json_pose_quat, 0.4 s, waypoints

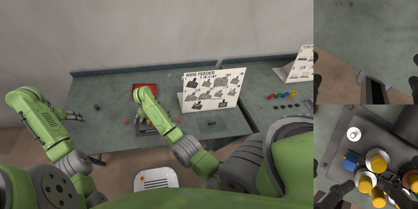R 454 8 99, 0 0 -100, 49 -87 0, 126, tips 18 -74 147, 18 72 147, -18 24 147, -18 -24 146. L 419 423 205, 0 0 -100, 49 -87 0, 126, tips 18 74 147, 18 -74 147, -18 -74 147, -18 74 147. Base. Head -8 58. Camera 101 -8 825, 52 -8 -85, -14 -99 0
{"right": {"position": [0.454, 0.008, 0.099], "rotation": [0.001, -0.968, -0.252, -0.001], "gripper": 0.126, "thumb": [0.018, -0.074, 0.147], "index": [0.018, 0.072, 0.147], "middle": [-0.018, 0.024, 0.147], "ring": [-0.018, -0.024, 0.146]}, "left": {"position": [0.419, 0.423, 0.205], "rotation": [0.000, 0.968, 0.252, 0.000], "gripper": 0.126, "thumb": [0.018, 0.074, 0.147], "index": [0.018, -0.074, 0.147], "middle": [-0.018, -0.074, 0.147], "ring": [-0.018, 0.074, 0.147]}, "base": [0.000, 0.000, 0.000], "head": [-0.141, 1.012]}

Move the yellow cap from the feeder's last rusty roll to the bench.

{"right": {"position": [0.462, -0.007, 0.128], "rotation": [0.001, -0.977, -0.215, -0.002], "thumb": [0.018, -0.075, 0.147], "ring": [-0.018, -0.025, 0.146]}, "head": [-0.143, 1.009]}
